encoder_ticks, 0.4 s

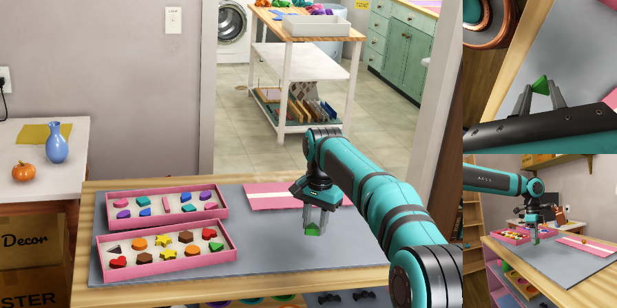R joints -6 -6 104 -1 81 44, 594 52 95, 0 -1 -100, 62 78 -1, 33. Base. Camera -560 338 852, 90 -5 -44, -4 -100 4
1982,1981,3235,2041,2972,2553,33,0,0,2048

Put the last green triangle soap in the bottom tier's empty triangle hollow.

1843,2005,3212,2049,2972,2701,24,0,0,2048
